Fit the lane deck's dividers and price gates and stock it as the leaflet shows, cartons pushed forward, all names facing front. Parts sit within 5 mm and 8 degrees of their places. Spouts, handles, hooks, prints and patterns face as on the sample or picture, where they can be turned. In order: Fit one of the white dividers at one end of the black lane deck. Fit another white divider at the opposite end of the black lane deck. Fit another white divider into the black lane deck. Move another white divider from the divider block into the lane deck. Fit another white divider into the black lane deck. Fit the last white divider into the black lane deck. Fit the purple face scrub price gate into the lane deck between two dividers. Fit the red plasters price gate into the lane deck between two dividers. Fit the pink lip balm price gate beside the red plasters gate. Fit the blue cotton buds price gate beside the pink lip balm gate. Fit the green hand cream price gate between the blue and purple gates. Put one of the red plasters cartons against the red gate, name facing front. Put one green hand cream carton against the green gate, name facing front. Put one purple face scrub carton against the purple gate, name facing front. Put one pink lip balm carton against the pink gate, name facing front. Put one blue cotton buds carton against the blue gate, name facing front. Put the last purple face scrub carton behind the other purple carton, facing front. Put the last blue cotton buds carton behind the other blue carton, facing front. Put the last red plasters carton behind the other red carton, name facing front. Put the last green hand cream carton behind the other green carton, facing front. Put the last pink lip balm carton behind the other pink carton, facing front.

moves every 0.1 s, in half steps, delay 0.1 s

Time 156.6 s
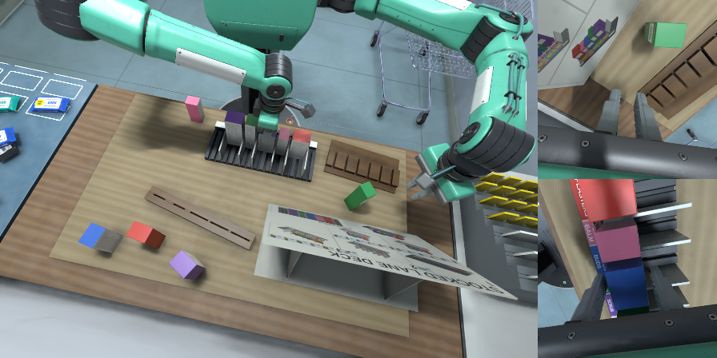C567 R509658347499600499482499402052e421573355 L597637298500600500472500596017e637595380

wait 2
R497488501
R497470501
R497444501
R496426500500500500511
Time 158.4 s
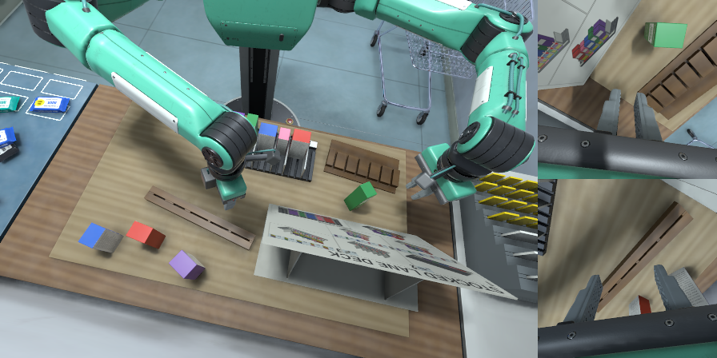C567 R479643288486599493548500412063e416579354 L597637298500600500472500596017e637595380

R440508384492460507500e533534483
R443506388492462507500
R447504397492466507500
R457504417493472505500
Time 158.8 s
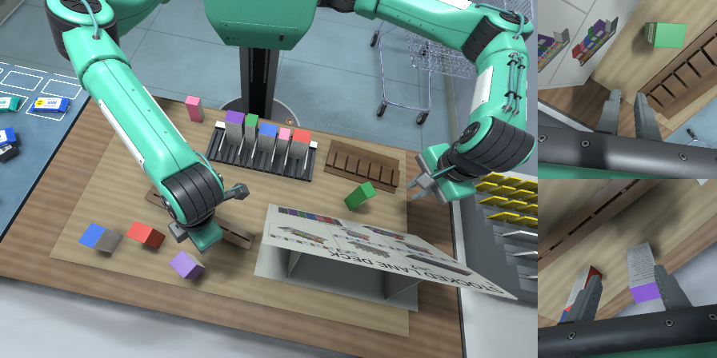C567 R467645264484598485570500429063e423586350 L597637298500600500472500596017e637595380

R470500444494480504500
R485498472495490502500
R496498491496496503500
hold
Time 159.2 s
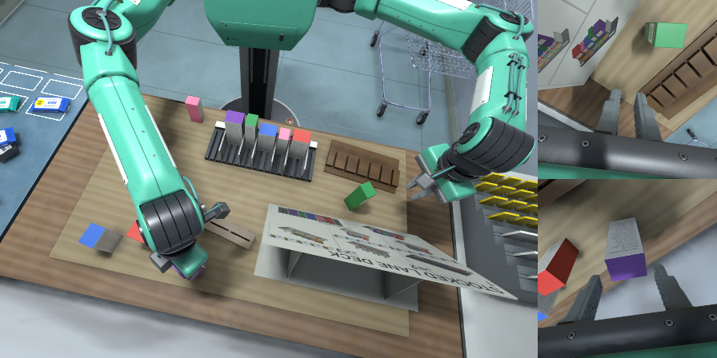C567 R463645255484597481577500436063e428589349 L597637298500600500472500596017e637595380

hold
hold
R496510503498500499497
R497524505
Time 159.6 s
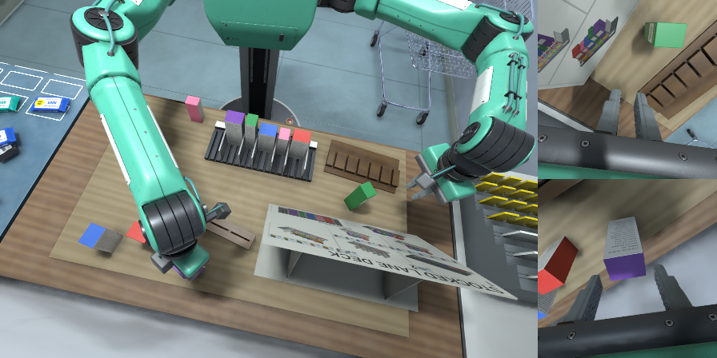C567 R463646255484597480577500436061e428590349 L597637298500600500472500596017e637595380

R497538505500498500497
R498540504
R498526504500500500497
R498508504
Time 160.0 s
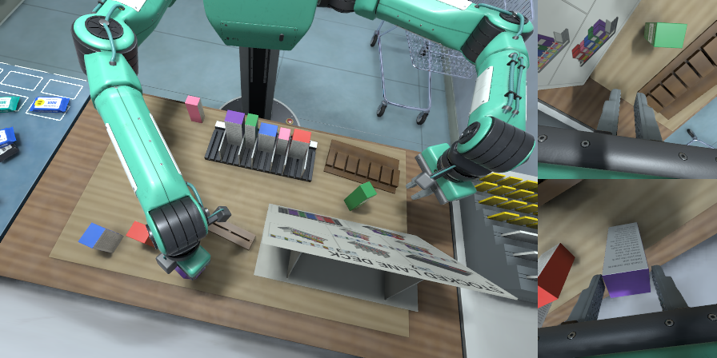C567 R463654255484597480577500437055e427593349 L597637298500600500472500596017e637595380

R500498504498500499497
hold
R498496504500500500497
R497498501
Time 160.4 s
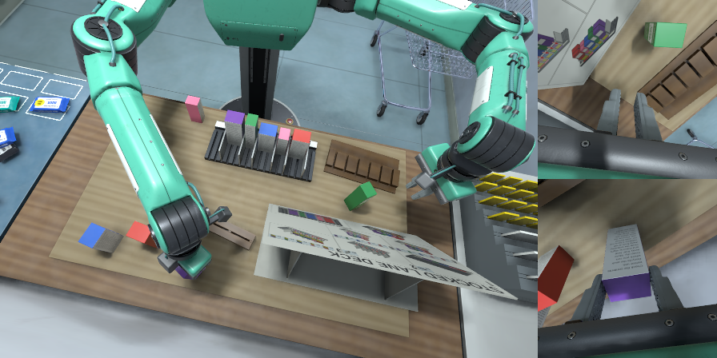C567 R463654255484597480577500437049e427593349 L597637298500600500472500596017e637595380

R499498502500500500497
R498498504
hold
hold
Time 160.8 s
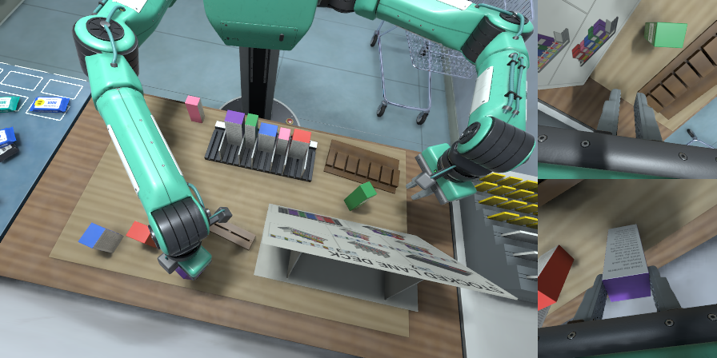C567 R463654255484597480577500437048e427593349 L597637298500600500472500596017e637595380

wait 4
R497498505
hold
hold
hold
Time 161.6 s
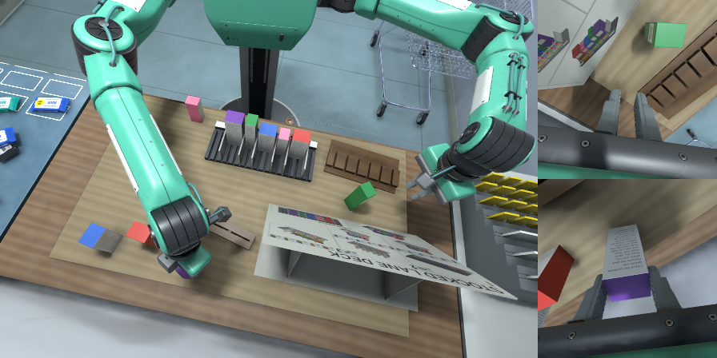C567 R463654255484597480577500437048e426593349 L597637298500600500472500596017e637595380

R496486503
R498472504
R501440512500508500500
R502412526500518500500
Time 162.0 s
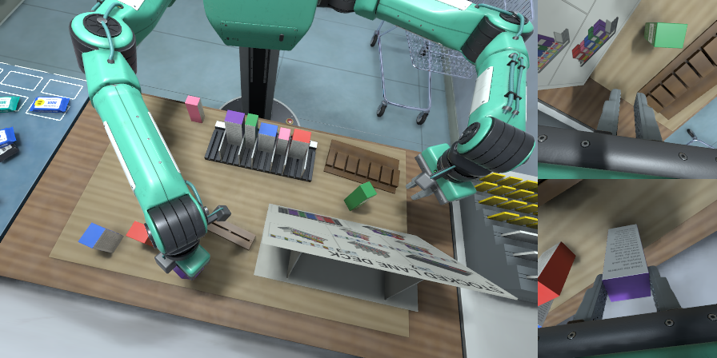C567 R463648256483597480576500435048e427590349 L597637298500600500472500596017e637595380

R507394551498542499500
R512396578500564500500
R515400598500580500500
R518412606501588498500e495436522
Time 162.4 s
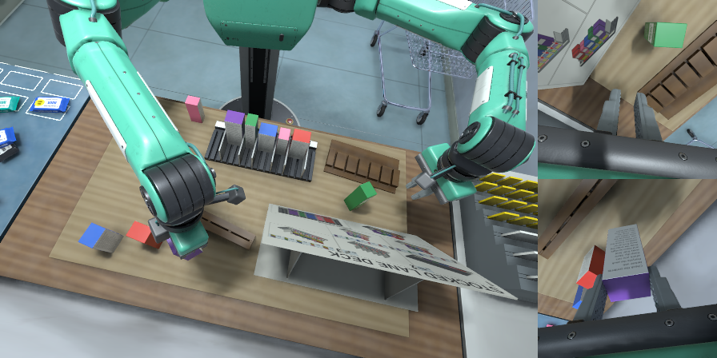C567 R466626271476596488541499409048e423575353 L597637298500600500472500596017e637595380

R520434614501596498500
R522458619500600500500
R525480623502602501500
R526494619503602499500
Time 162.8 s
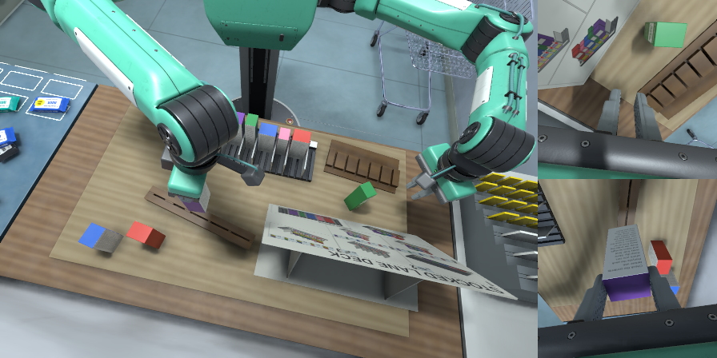C567 R471616296475597506470498405048e418565359 L597637298500600500472500596017e637595380

R527500622501604498500e463478519
R528500620501602498500e460472525
R530498621503602499500e459472528
R531498619503602499500e457470532
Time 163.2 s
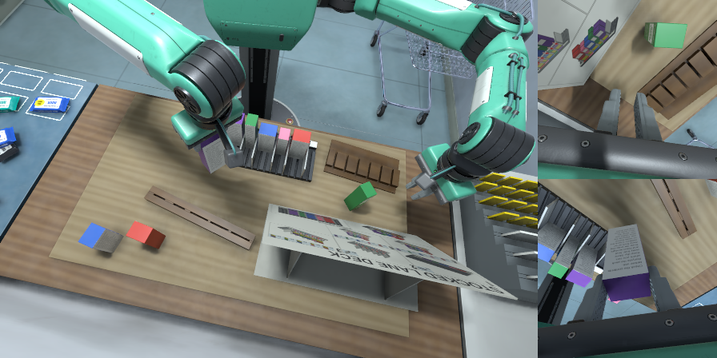C567 R477616321487597522412499452048e408559365 L597637298500600500472500596017e637595380

R528498607501596498500e459468535
R524500593501584498500e466470536
R517500567503560499500
R510500541503536499500
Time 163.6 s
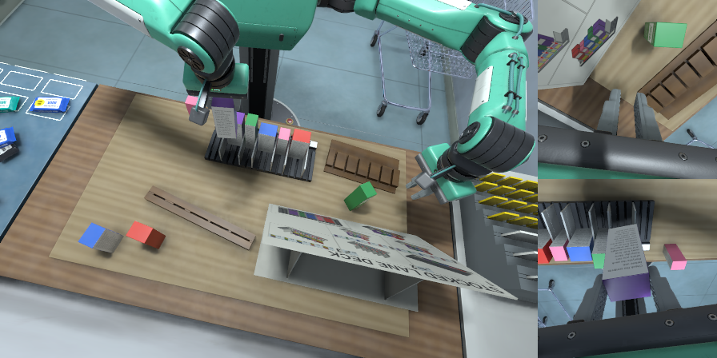C567 R482616341502597525401499511048e400552373 L597637298500600500472500596017e637595380

R504504518501518498500
R501508507
hold
hold
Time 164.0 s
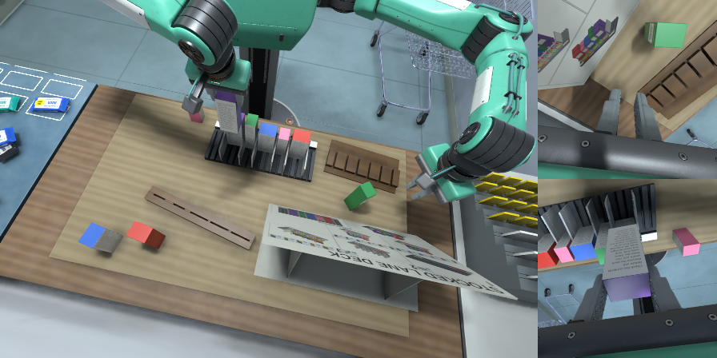C567 R483617343504597525402499519048e399551374 L597637298500600500472500596017e637595380

hold
R497506496
R496518491
R495542493
R496564498
